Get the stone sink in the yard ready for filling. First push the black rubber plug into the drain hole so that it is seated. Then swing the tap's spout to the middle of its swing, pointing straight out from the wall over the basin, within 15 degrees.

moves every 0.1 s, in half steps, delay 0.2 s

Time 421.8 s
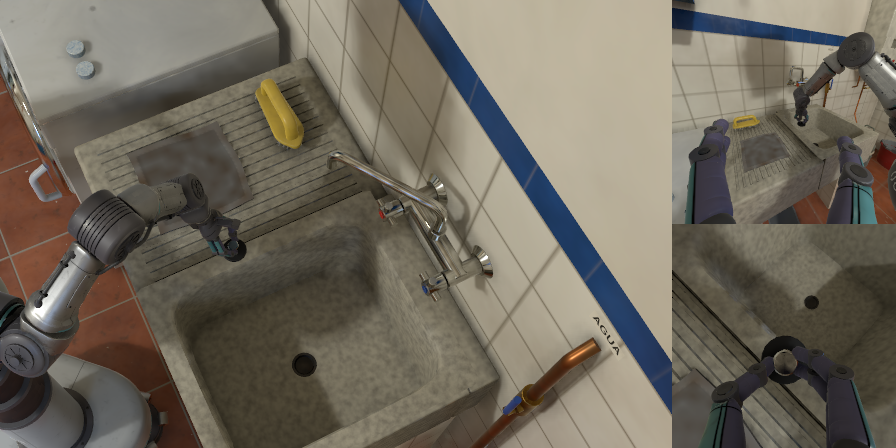C565 R475859404545588487479497402012t500488596i508512597m492511597e435780377 L359802433600507500500506400083t500550596i508451597m492451597e266806412

R534536424500484498500
R528546441500490498500
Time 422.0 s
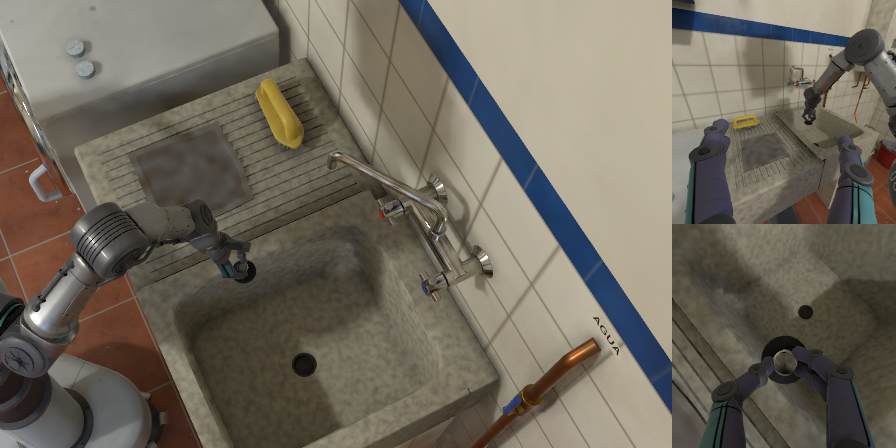C565 R479861393546588491486497401012t500488596i508512597m492511597e437779372 L359802433600507500500506400083t500550596i508451597m492451597e266806412

R521558451498494500500e533536510
R518578458e572554460
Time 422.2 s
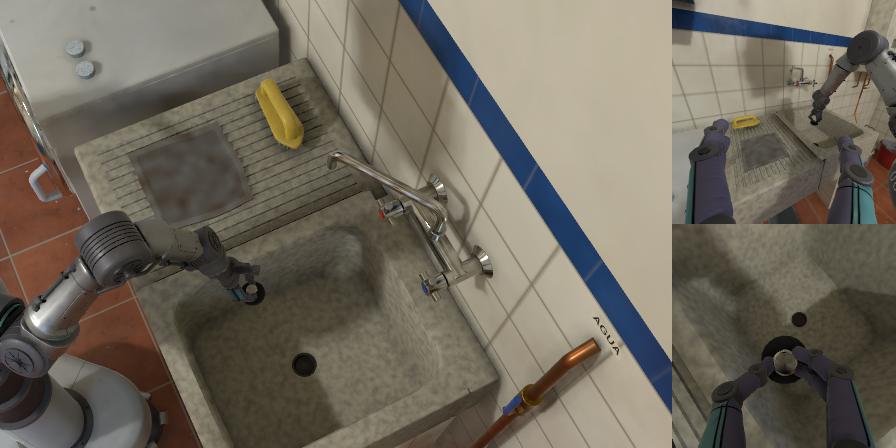C565 R483866386547588493491497400012t500488596i508512597m492511597e437781376 L359802433600507500500506400083t500550596i508451597m492451597e266806412

R516594466
R513600474
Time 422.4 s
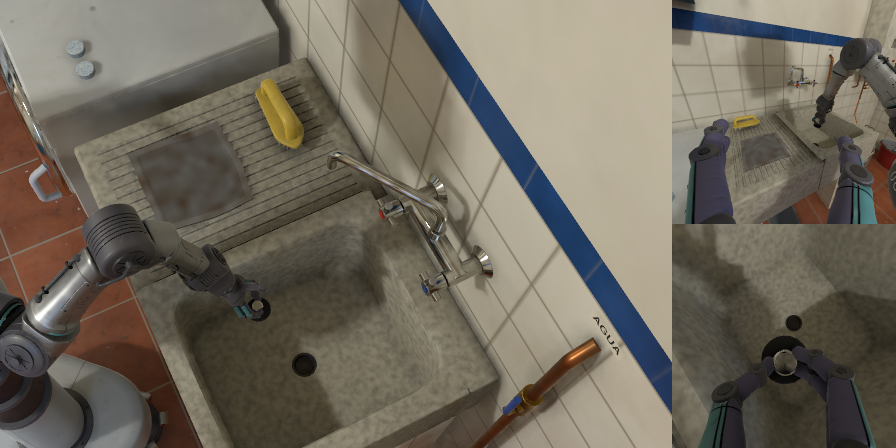C565 R485872381546588493493496400012t500488596i508512597m492511597e445787372 L359802433600507500500506400083t500550596i508451597m492451597e266806412

R510598481
R508592483500498500500
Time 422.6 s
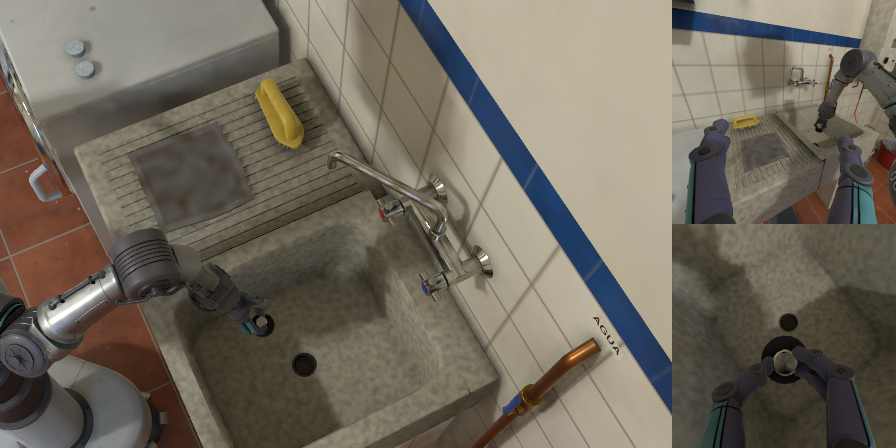C565 R486883377546588493493496400012t500488596i508512597m492511597e453796366 L360802433600507500500506400083t500550596i508451597m492451597e266806412

R508576483
R505548487
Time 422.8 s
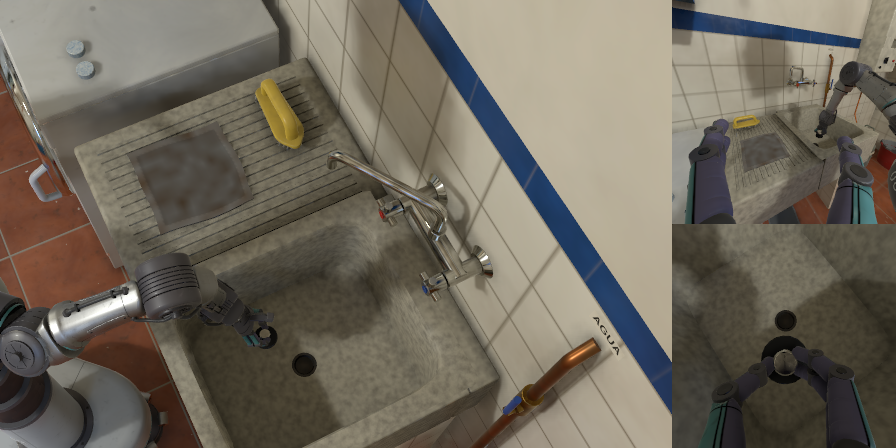C565 R487894375547588493493496400012t500488596i508512597m492511597e458806363 L359802433600507500500506400083t500550596i508451597m492451597e266806412

R501524494
hold
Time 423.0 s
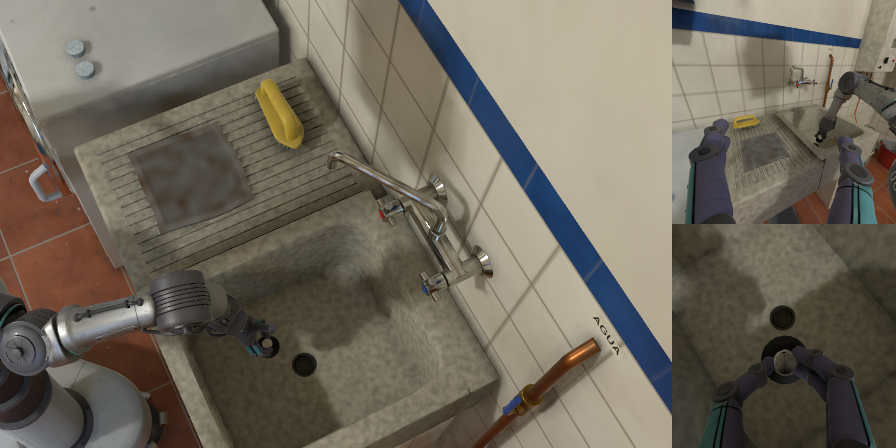C565 R488902373546588494494496400012t500488596i508512597m492511597e459811362 L359802433600507500500506400083t500550596i508451597m492451597e266806412

R500502500
hold
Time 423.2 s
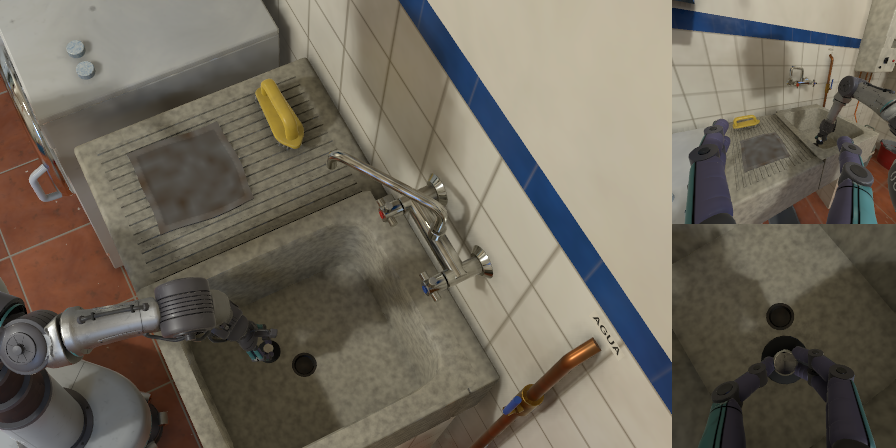C565 R488903373547588494494496400012t500488596i508512597m492511597e460813361 L359802433600507500500506400083t500550596i508451597m492451597e266806412

hold
hold
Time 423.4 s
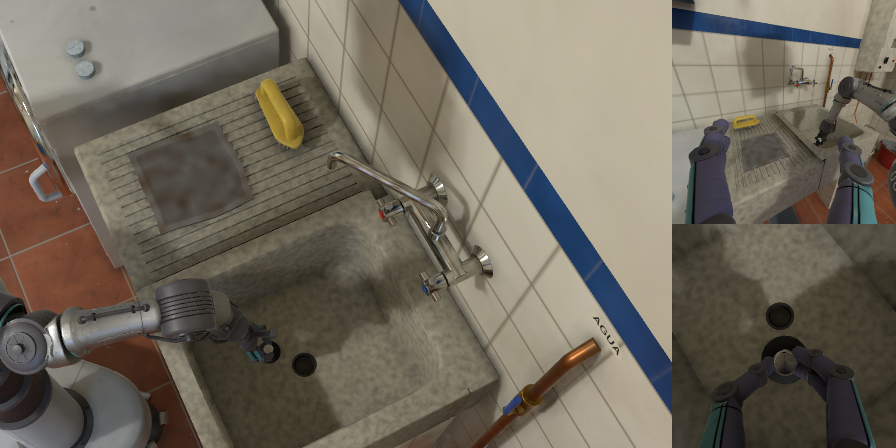C565 R488904373547588494494496400012t500488596i508512597m492511597e460813361 L359802433600507500500506400083t500550596i508451597m492451597e266806412

R520514500502500502500
R540528500
R552538496500502504500
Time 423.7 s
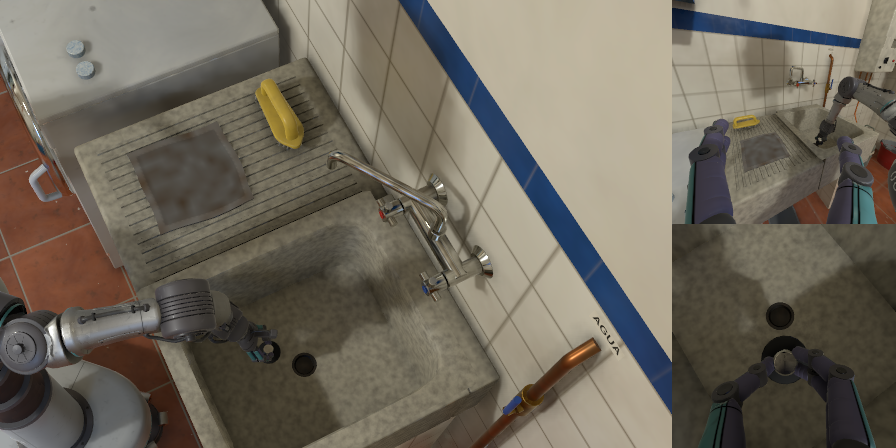C565 R489904373546588494494496400012t500488596i508512597m492511597e460814362 L359802433600507500500506400083t500550596i508451597m492451597e266806412

R556542496501502506500
R556542496501500506500
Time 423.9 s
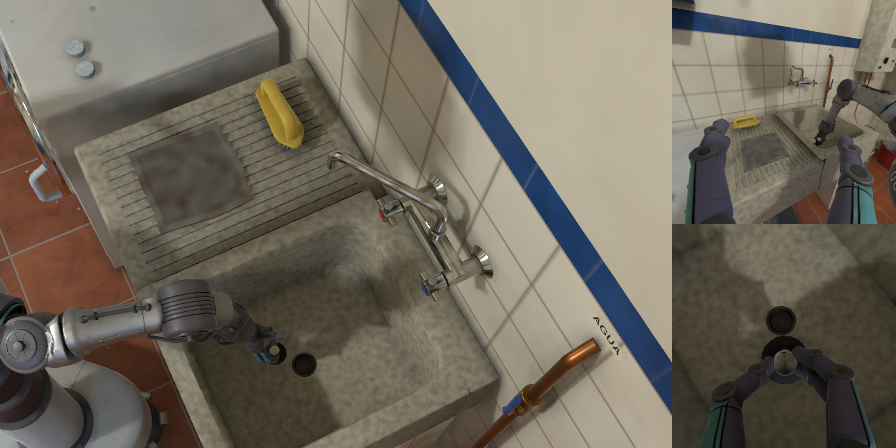C565 R494908373545589494494497400012t500488596i508512597m492511597e460819365 L359802433600507500500506400083t500550596i508451597m492451597e266806412

R550540499
R533534505502498502500
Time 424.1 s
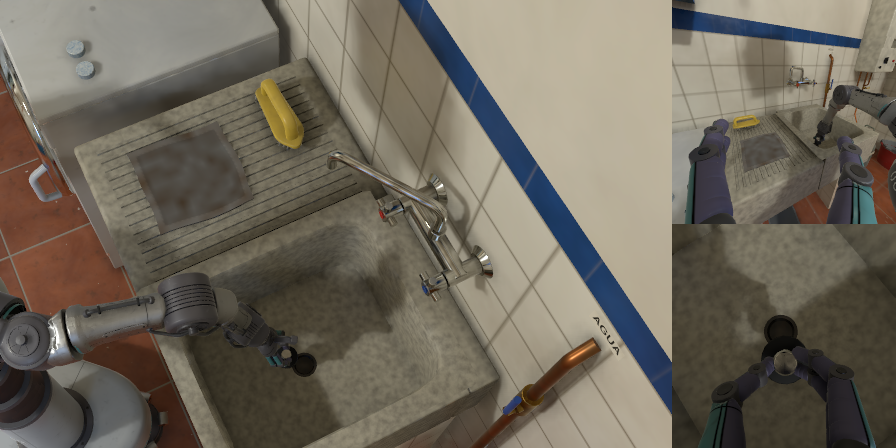C565 R500913372543590494493497400012t500488596i508512597m492511597e457826372 L359802433600507500500506400083t500550596i508451597m492451597e266806412

R515532506
R506528499
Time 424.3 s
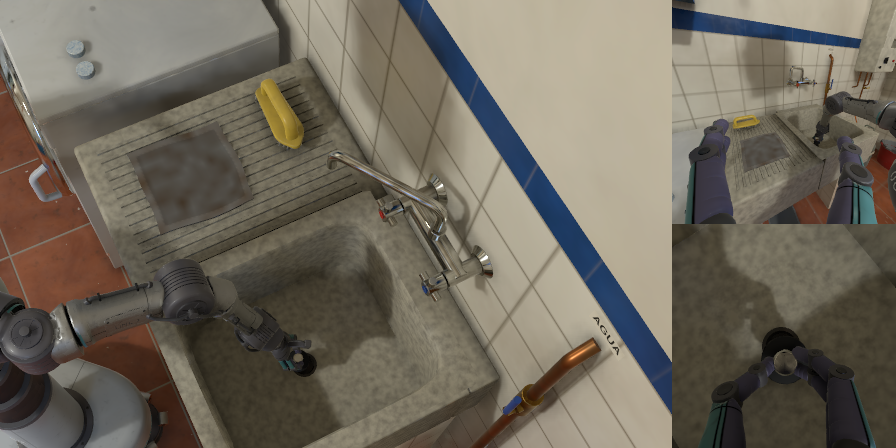C565 R505917372542590495494497400012t500488596i508512597m492511597e453835378 L359802433600507500500506400083t500550596i508451597m492451597e266806412

R502526498
R500520500
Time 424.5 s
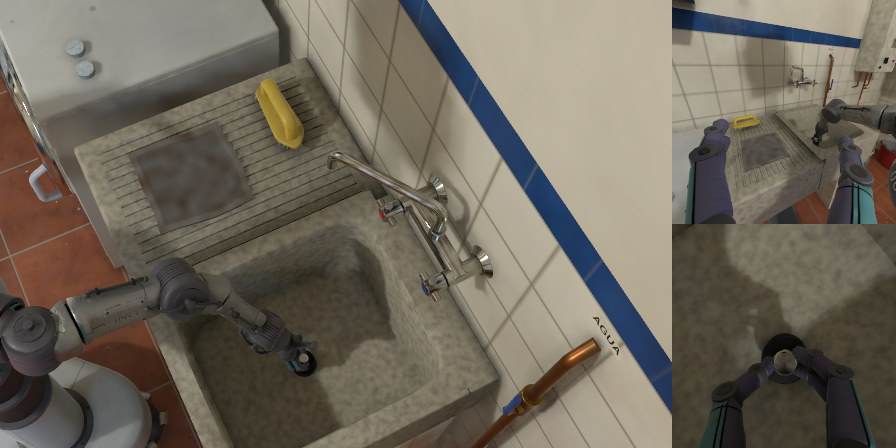C565 R506920373542591495494498400012t500488596i508512597m492511597e452840378 L359802433600507500500506400083t500550596i508451597m492451597e266806412

R500512500t500512495i500490497m500491497
R500506500t500504499i500497499m500497499
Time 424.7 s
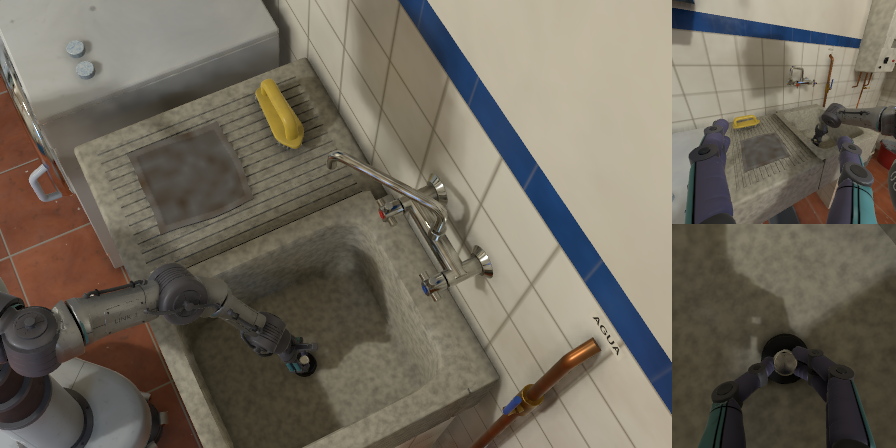C565 R506923373542591495494498400012t500488596i508512597m492511597e451843377 L359802433600507500500506400083t500550596i508451597m492451597e266806412

R500504500t500499500i500501500m500501500
R500504500
